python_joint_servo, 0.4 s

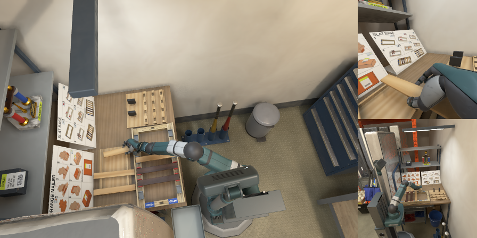R joints -62 52 86 -16 62, 384 682 90, -22 72 -66, 96 29 0, 20, tips 15 23 124, 15 72 125, 6 45 63. Torso joints 593. Base. Camera -137 342 1640, 40 -3 -91, -15 -99 -3
arm.servo_j([-1.079, 0.910, 1.495, -0.281, 1.085])
arm.gripper.move(0.020)
arm.move_thumb(0.015, 0.023, 0.124)
arm.move_index(0.015, 0.072, 0.125)
arm.move_middle(0.006, 0.045, 0.063)
torso.move(0.593)
base.move(0.000, 0.000, 0.000)

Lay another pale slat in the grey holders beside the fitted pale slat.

arm.servo_j([-1.068, 0.726, 1.904, -0.501, 1.096])
arm.gripper.move(0.005)
arm.move_thumb(0.016, 0.042, 0.119)
arm.move_index(0.017, 0.052, 0.120)
